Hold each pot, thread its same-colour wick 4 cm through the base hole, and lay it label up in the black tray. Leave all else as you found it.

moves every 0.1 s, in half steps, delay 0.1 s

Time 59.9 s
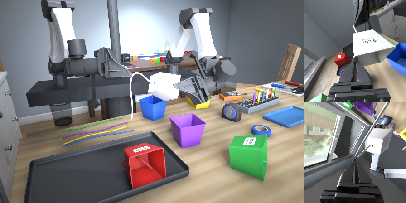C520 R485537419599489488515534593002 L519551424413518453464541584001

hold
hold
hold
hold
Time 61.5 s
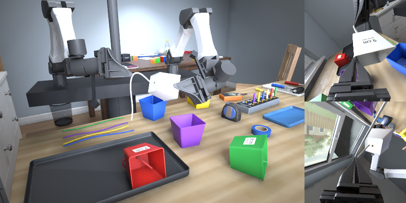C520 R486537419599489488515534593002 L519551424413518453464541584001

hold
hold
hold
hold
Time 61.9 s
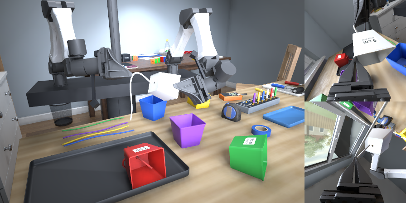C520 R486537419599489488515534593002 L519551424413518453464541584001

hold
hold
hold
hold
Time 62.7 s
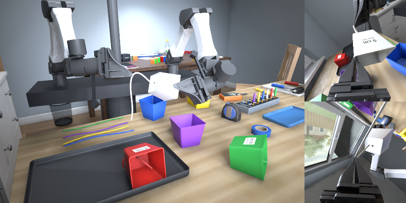C520 R486537419599489488515534593002 L519551424413518453464541584001

hold
hold
hold
hold
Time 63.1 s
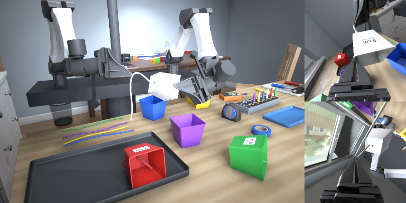C520 R486537419599489488515534593002 L519551424413518453464541584001

hold
hold
R508498506498496500500
R510494512496492500500
R512494512496490500500
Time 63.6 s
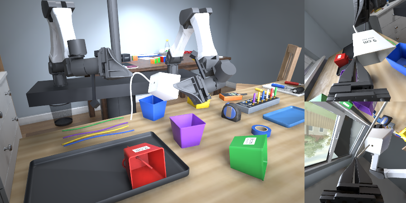C520 R486537420599489490513534593002 L519551424413518453464541584001

R510492510496492500500
R512496506498494498500
R512500504
R512498502498496500500
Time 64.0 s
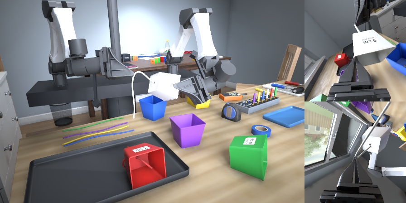C520 R487537421599489493510534593002 L519551424413518453464541584001

R512498504498496500500
R512500504498496500500
R512500504
R514502500498498498500
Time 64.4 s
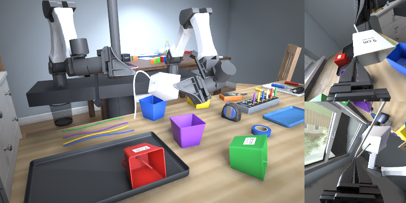C520 R488536422599489495509535593002 L519551424413518453464541584001

R516504498500500498500
R516506500502502500500
R516504502502504500500
R516508502
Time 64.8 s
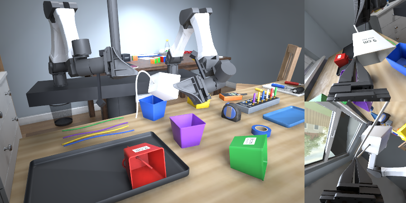C520 R490536422599488494509535593002 L519551424413518453464541584001

R514508502
hold
R506504498500502500500
hold
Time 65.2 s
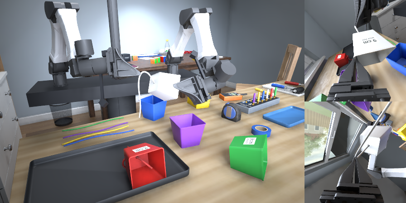C520 R492537423599488493510534593002 L519551424413518453464541584001

hold
hold
hold
hold
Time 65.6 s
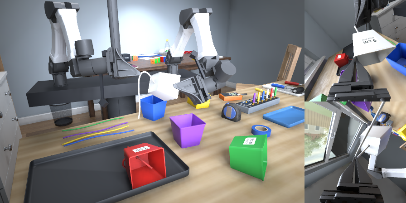C520 R492537423599488493511534593002 L519551424413518453464541584001

hold
hold
hold
hold
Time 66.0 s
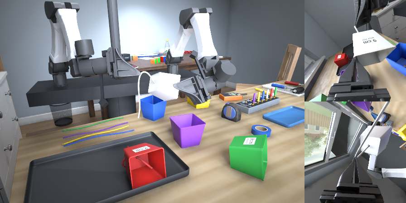C520 R492537423599488493511534593002 L519551424413518453464541584001

hold
hold
hold
hold
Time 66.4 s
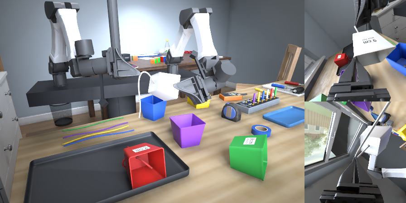C520 R492537423599488493511534593002 L519551424413518453464541584001

hold
hold
hold
hold
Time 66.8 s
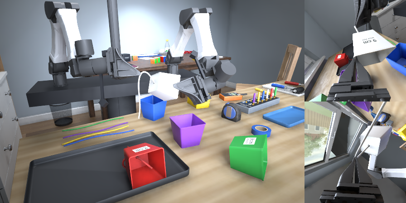C520 R492537423599488493511534593002 L519551424413518453464541584001

hold
hold
hold
L496506504
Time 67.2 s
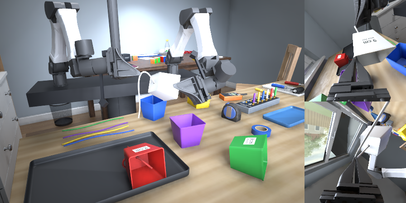C520 R492537423599488493511534593002 L519551424413518453464541584001

hold
hold
hold
hold
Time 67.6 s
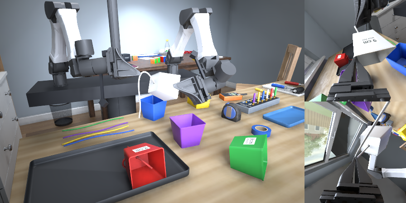C520 R492537423599488493511534593002 L519551424413518453464541584001

hold
hold
hold
hold
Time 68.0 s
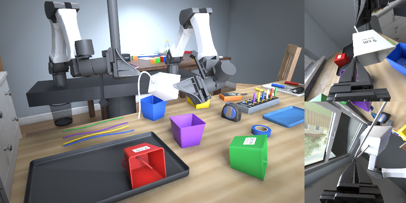C520 R492537423599488493511534593002 L519551424413518453464541584001

hold
hold
hold
hold
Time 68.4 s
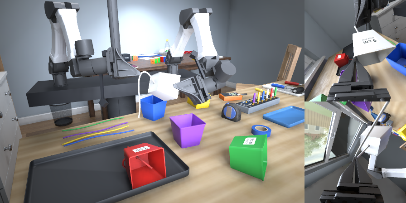C520 R492537423599488493511534593002 L519551424413518453464541584001

hold
hold
hold
hold
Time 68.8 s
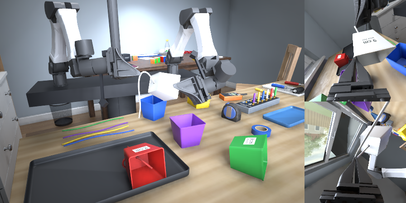C520 R492537423599488493511534593002 L519551424413518453464541584001

hold
hold
hold
R502510494504498498500
R498518494506496496500
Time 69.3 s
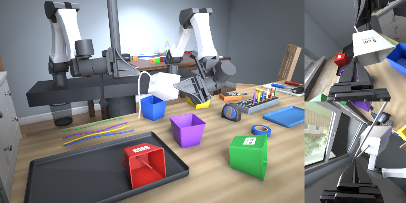C520 R492537423599488493511534593002 L519551424413518454464541584001

R498528496510494498500
R496532494512494500500
R502532492516492502500
R508530496518488502500
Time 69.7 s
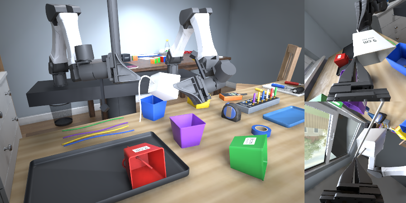C520 R491543423599489496507526596002 L519551424413518454464541584001

R514524500514484500500
R516520502512484502500
R518506504504484510500
R516494506500484518500
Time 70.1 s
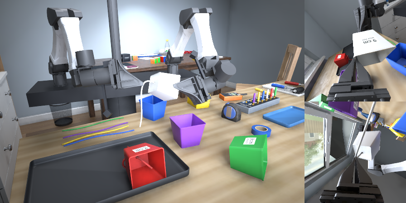C520 R494546423599489503499518598002 L519551424413518454464541584001

R510488504498490514500
hold
hold
hold
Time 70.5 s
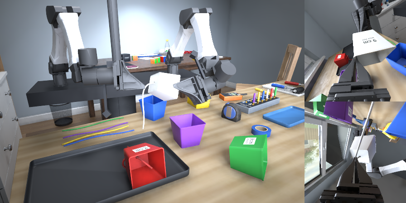C520 R495549424600499509491515598002 L519551424413518454464541584001

hold
hold
hold
hold
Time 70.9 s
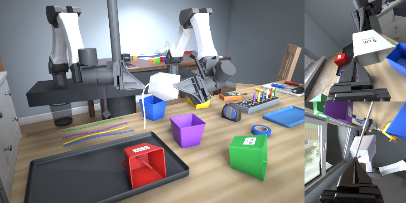C520 R495549424600499509491515598002 L519551424413518454464541584001

R512472502492492508500
R516472506492486520500
R518470510492484526500
R516476512492484526500
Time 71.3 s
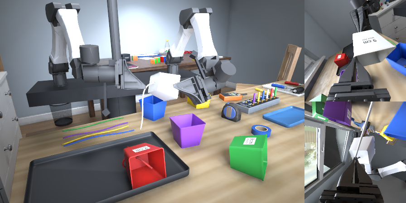C520 R496548425599510514484516598002 L519551424413518454464541584001

R514484512492486526500
R512486512494488524500
R512482508494490520500
R510478506494492514500
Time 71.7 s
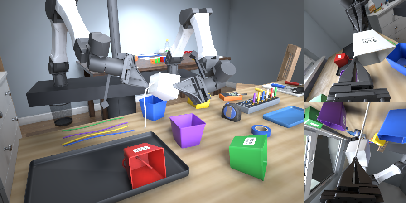C520 R498549427593528522473513596002 L519551424413518454464541584001

R510476500494494506500
R506480498494498502511
hold
hold
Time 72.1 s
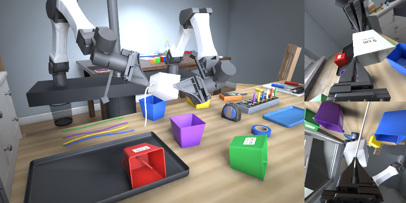C520 R499548427591534525470513594013 L519551424413518454464541584001

hold
R504484498494498498540
R502476498488496504540
R498468500480494510540
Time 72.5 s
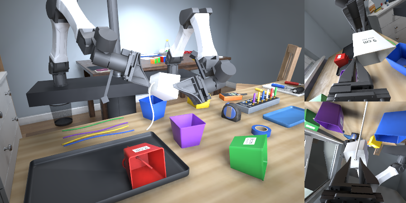C520 R499548427591534525470513594035 L519551424413518454464541584001

R498460502472492514500
R500454504468490516500
R506454506466488516500
R508458506466488516500
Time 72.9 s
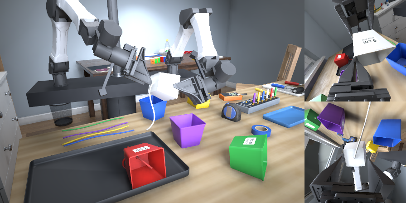C520 R498545428585547524463522590075 L519551424413518454464541584001

R510464508468490516500
R512470506472492514500
R512484506478492512500
R510496504484494512500
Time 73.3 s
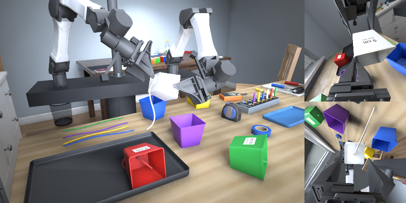C520 R499542430577561519453533582075 L519551424413518454464541584001

R508504502
hold
hold
R502510498
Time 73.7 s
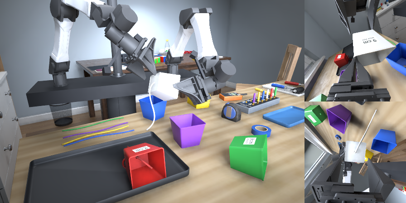C520 R500541430574565517450536579075 L519551424413518454464541584001

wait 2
R512512496500500502500
R522516494498502500500
R528520498
R530518504
R528516506
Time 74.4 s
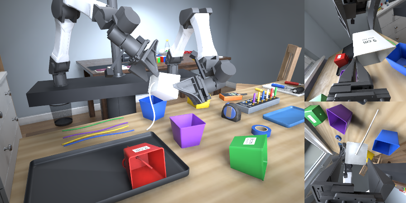C520 R503543430574565516451537579075 L519551424413518454464541584001

R524512502500502500500
R518506498
R512504496498502500485
hold
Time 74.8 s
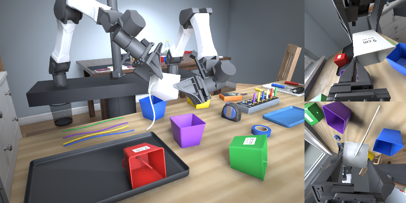C520 R506545432574566516451536579075 L519551424413518454464541584001

hold
hold
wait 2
R510502496500500498490 L496506504502502504521
hold
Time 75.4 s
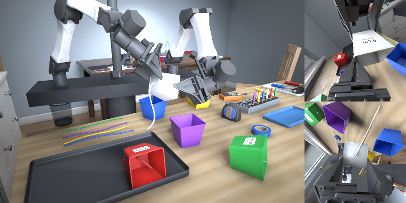C520 R506545432574566516451536579066 L519551424413518453464542583005

hold
R510500496498500498500
hold
hold
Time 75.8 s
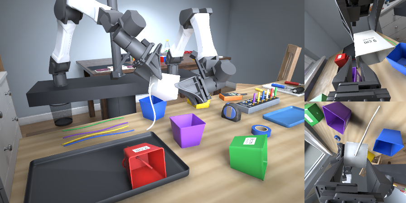C520 R506545432573566516451536579064 L519551424413518453464542583022

R510502496498500498504
hold
hold
hold
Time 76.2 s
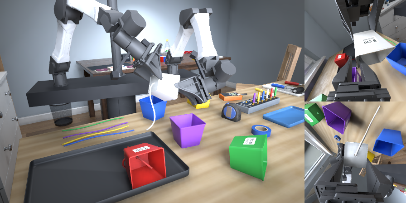C520 R506545432574566516451536579065 L519551424413518453464542583022

hold
hold
R500474498500508502500 L516508506500502502500
R490450498500514508500 L540510510
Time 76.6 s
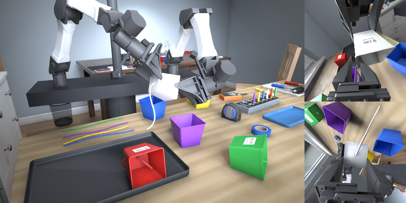C520 R506545432573566515452535580065 L520551425413518453464542583022

R470436492502524514500 L558514516500500502500
R456426484502530516500 L570516520498498498500
R452422482502532516500 L552514514486498478500
R450424480502532514500 L522512502476500458503
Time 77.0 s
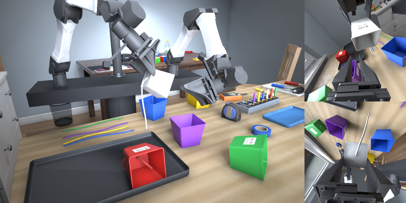C520 R498538430564576506462525589065 L530553428415521452466547581022

R442432478504534514500 L502514496470500446500
R436440478504536516500 L496508492470502442500
R434446478504536516500 L494502494468506440500
R436450480502536514500 L494502496470508440503
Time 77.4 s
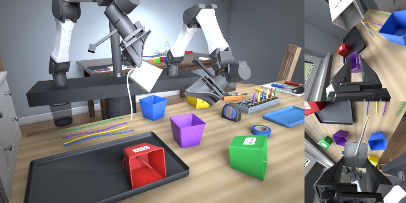C520 R487531426554584497480517597065 L531558427426542448489570571025

R438454478502538512500 L500504498474506442500
R440458474502538510500 L506504496474506442500
R446470468502540508500 L514502488472508438500
R452488462502542506500 L518498480470508436504
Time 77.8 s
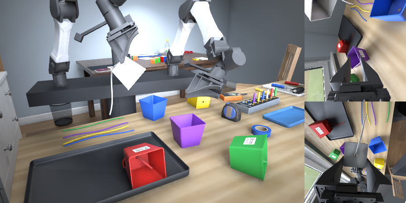C520 R476527423545589489500512599065 L532560426441557443517578560028

R458496456502540504500 L520496478472508438500
R464498448500540500500 L518496478474508438500
R474504438498542496500 L518496474476508436500
R482512430498542492500 L516496470478508436503
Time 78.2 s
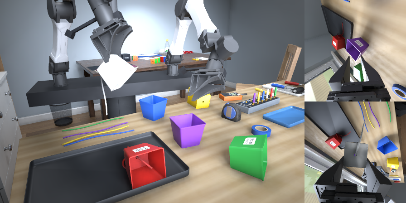C520 R469526414539589478526512596065 L536561422464568436552572546032

R486518426498540490500 L514496464478506436500
R484520424496538488500 L510498462478506438500
R484520424496540486500 L508508462482506438500
R484518424496540486500 L508516460486506438500
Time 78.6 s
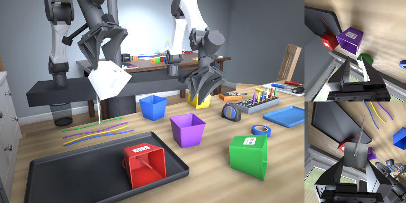C520 R465529401538587468551510586065 L538564416491570429580548536035

R484526426500538486500 L506514458488506444500
R486532422500538484500 L502516458490504452500
R496534418500538482500 L500516464492504464500
R508536416496534482500 L496512472494502474500
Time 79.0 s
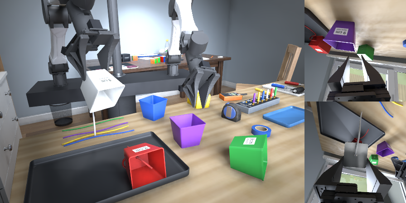C520 R462534389537583459571503570065 L540565409512564424593519531035

R518546414488530482500 L498506482496502484500
R518560414482528484500
R516570416480528486500 L498496488
R514580418480526488500
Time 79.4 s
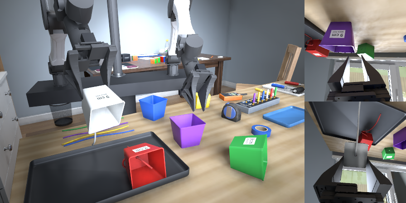C520 R466542373538575445583499556065 L540567407517562424595512530035

R512592428484524490500
R508598438488522492500
R504600448490520494500
R502590458492516496500
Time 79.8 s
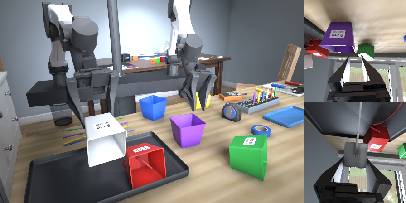C520 R470559359534564431591498542065 L540567407517562423595512530035

R502574470494512498500
R504560480496510498500
R500538486
R500520490
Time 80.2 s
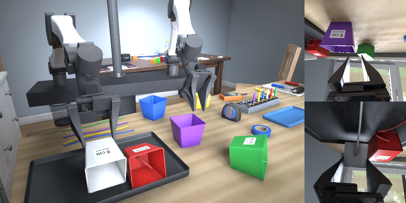C520 R471569355531562428593498538065 L540567407517562423595512530035

hold
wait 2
R502506492498502498509
hold
hold
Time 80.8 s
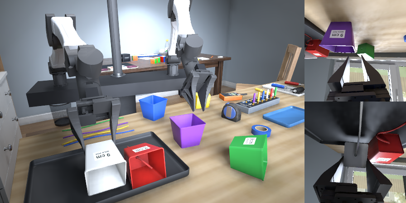C520 R470569355530562428593498537066 L540567407517562423595512530035

R504506494498502498509
hold
hold
hold
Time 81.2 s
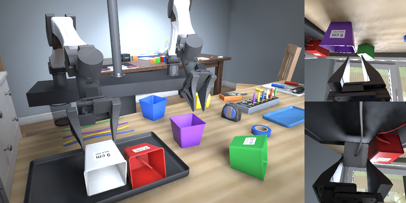C520 R470569355530562428593498537067 L540567407517562423595512530035

hold
R504514492500502500500 L498508482496498500500
R504524490 L498518474
R500534490 L498530470496498502500
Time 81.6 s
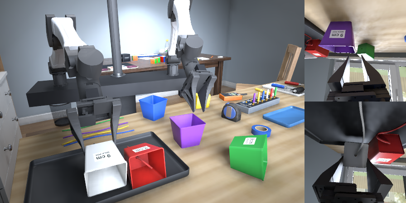C520 R471570355530562428593498537067 L540568406517562423594512531035

R500536496 L498538468
R502520500492502496500 L498542466
R498512510490502496500 L498540468
R488516520492502498500 L496532474
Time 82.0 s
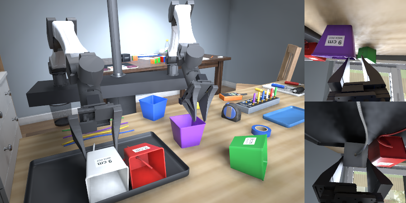C520 R471574354531558425593498537067 L540576401517562423594513531035

R488516524492500500509 L500522478498500500465
R492510522492500498500 L500512484
R494502516490500498500 L496506488
R496500514
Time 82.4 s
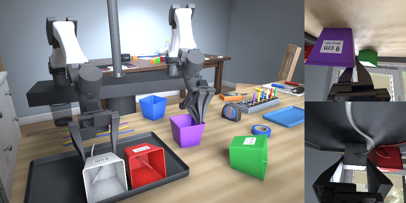C520 R469579358532555423593498537068 L540578399517561423594513531001

R496502514494500500500
R496504512
R498504510500500502510
R498502510
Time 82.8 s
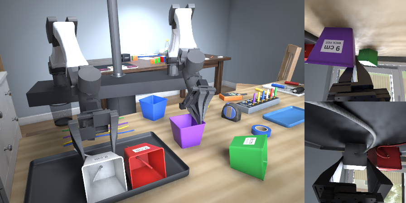C520 R469579358533551420593498537068 L540578399517561423594513531001

L498510496
hold
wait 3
R496484516500500500500 L490482492500500510500
R490470530498502498500 L478458490500500522500
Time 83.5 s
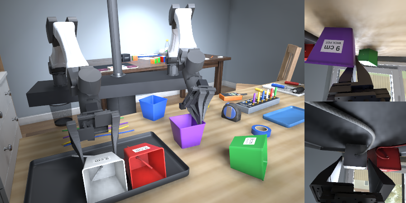C520 R469580359533551421593498537075 L540578399517561423594513531001

R486460546496500500500 L460446496504500534500
R486452556496494504500 L450436498504498542500
R494462564500478512500 L446426494504496546500
R504476568506462522497 L444422494506494548500
